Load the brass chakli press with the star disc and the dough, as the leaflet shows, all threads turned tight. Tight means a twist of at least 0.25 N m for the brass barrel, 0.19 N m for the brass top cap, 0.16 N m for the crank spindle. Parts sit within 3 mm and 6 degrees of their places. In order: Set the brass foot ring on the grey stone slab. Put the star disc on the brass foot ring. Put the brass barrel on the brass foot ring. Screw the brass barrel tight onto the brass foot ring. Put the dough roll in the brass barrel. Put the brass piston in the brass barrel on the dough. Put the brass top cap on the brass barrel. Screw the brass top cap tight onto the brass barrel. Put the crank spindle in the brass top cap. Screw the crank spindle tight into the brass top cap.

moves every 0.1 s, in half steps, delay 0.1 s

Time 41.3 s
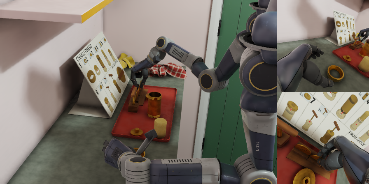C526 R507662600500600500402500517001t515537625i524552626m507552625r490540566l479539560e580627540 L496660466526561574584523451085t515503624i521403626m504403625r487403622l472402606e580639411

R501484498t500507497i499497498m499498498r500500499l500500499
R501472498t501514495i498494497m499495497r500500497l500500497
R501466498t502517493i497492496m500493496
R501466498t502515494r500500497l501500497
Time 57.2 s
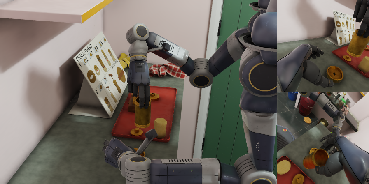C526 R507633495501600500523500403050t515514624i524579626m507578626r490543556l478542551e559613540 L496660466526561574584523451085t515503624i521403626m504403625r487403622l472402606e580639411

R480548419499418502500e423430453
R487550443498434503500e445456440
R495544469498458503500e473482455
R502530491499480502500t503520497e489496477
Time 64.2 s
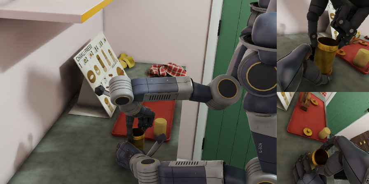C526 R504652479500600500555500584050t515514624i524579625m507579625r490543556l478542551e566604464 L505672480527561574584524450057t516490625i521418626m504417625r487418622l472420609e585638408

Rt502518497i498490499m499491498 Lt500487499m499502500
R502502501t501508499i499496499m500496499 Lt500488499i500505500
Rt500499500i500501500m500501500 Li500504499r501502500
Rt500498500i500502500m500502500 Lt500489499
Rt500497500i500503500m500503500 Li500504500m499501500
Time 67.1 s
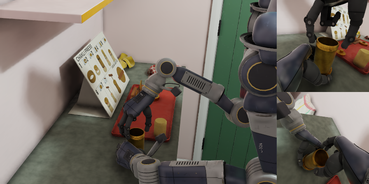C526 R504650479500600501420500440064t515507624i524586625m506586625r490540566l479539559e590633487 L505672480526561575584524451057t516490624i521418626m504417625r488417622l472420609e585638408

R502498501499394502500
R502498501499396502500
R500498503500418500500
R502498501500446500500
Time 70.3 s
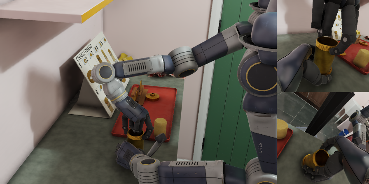C526 R504652480500600501589500454049t512512624i524576625m507577625r490540560l479540555e546603520 L504672480527561574584523451057t514489624i521417626m504416625r488417621l472420609e585638408

R503502500499604502500t505521497i499492499m499490498l500500498e559566558
R503502500500610500500t505518498i499493499m500492498r500501498l500501498
R503502500498610499500t505515498i499494499m500493498l500501498
R503502500500610500500t505514499m500493499
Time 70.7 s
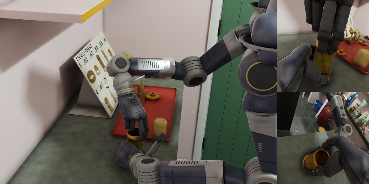C526 R504652480500600500540500408050t513512624i524576625m506578625r490540558l479541552e556614529 L504672480527561574584523451057t514489624i522417626m504416625r488417621l472420609e585638408

R503500500500610500500r499501499l500501499
R504500501500610500500t505519498i499491499m500489498 L503502500t500487499m499503500
R502500501500610500500t505522497i499490499m499488497r499501499
R502500501500610500500m499487497r500502499
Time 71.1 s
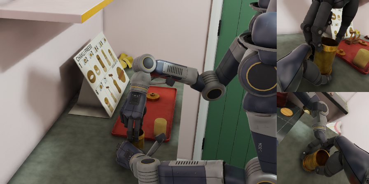C526 R504652479500600500461500408050t514513624i524577625m506579625r490541557l478542551e575629529 L505672480527561574584523450057t514489624i522417626m504416625r488417621l472420609e585638408

R502500501502610501500t505520497
R504500501503608500500t504519497m500488497
R503500502501608498500
R504502501500610500500t503517497i498490498
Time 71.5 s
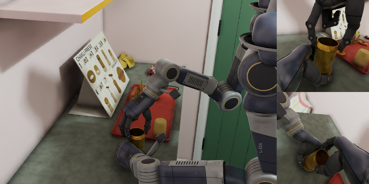C526 R504652479501600499406500465050t515514624i524577625m506579625r490543556l478542551e589636522 L505672480527561574584523450057t515489624i522417626m504416625r488417621l472420609e585638408

R504502501503610500500
R504500501503610500500t502517498
R504500501501610498500
R504500501501608498500t501519497i499489498
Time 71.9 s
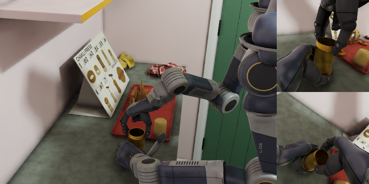C526 R504652480499600499410500545050t517513624i524578625m506578625r490543556l478542551e584635515 L505672480527561574584523450057t515490624i522418626m504416625r488417621l472420609e585638408

R506500499501590498500t501520497m499487497
R506498499501560498500t501521497e455476470
R506500499501540498500i498489499
R506498499501532498500e487488468 Lt501487499
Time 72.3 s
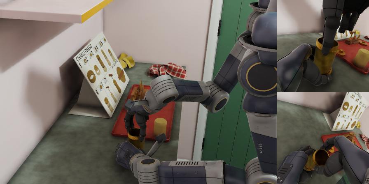C526 R503652480499600499449500586050t517513625i524577625m506578625r490543556l478542551e572629507 L505672480527561574584524451057t515490624i522418626m504416625r488417621l472420609e585638408

R506498499500532497500e508496442
R506498499500532497500e518498424
R506498499501534498500t500519497m500488497e518492421
R504498501501542498500e513480418
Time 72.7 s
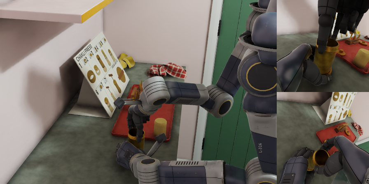C526 R503652480499600499471500596050t516513625i523577625m506578625r490543556l478542551e572628496 L505672480527561574584524451057t515490624i522418626m504416625r488417621l472420609e585638408

R504498501501550498500e506468410
R506498499501554498500t500518497i499491498m500490497e500458413
R507498498500556500500m500490498e491448421
R506498499500568500500i499492499e477428423
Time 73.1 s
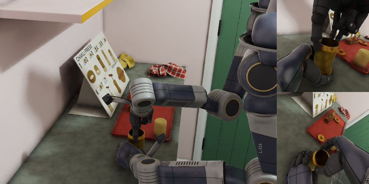C526 R503652480499600500508500600050t515512624i524576625m506577625r490543556l478542551e574622478 L505672480527561574584523451057t515490624i522418626m504416625r488417621l472420609e585638408

R506498499500582497500t501520498e459406428
R508498496500568497500t502521497e458420452
R506498495501532498500e479460482
Rt501519497
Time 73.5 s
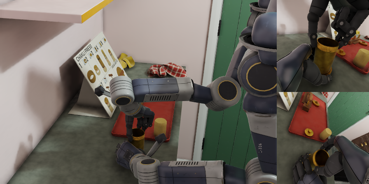C526 R503652480500600500555500584050t516512624i524577625m506578625r490543556l478542551e566605464 L504672480527561574584524451057t515490624i522418626m504416625r488417621l472420609e585638408

hold
hold
Rt500509499i500496499m500495499
Rt501500500i500499500m500499500
Rt500499500i500502500m500502500
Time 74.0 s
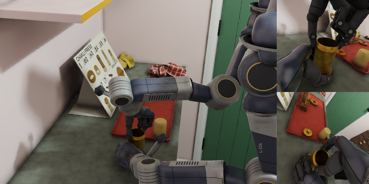C526 R504652480500600501555499583050t516512624i524577625m506578625r490543556l478542551e566605464 L505672480527561574584524451057t515490624i522418626m504416625r488417621l472420609e585638408

Rt500498500i499503500m500503500
Rt499497500i499504500m500504500
Rt499494500i500508500m500507500r500499502l500499501 Lt499486499
Rt499497500i500507500r500497503l500500503
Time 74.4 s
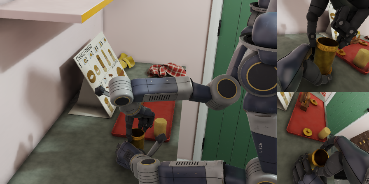C526 R504652479500600500555500583056t516509624i524580625m506581626r490543556l478542551e566605464 L505672480527561574584523451057t516490624i521417626m504416625r488417621l472420609e585638408

Ri500504500r500498506l500499503
Rt499499500r500499504l501498506
hold
R502496501499492502500t499499500r500500502l500500503
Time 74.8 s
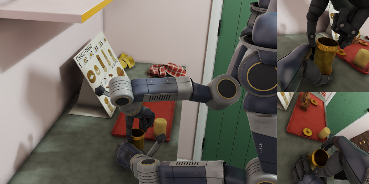C526 R504652479500600500555500584064t516508624i524587626m507587626r490540561l478540555e566605464 L505672480526561575584523451057t516489624i521417626m504416625r488417621l472420609e585638408

R502490501499476502500r500500502l500500502e521504485
R503490500500450500500t499499500r500500502e546510472
R504494501500422500500r500500502e571536478
R504498501500402500500r500500502
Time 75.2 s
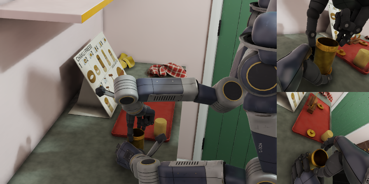C526 R504651479500600500538501593065t515507625i524587626m506587626r490540564l478539559e571606461 L504672480527561575584523451057t516489624i521417626m504416625r488417621l472420609e585638408

R503498502502396501500r500500502
R502498501502396501500
R502498501500396500500
R502500501500394500500
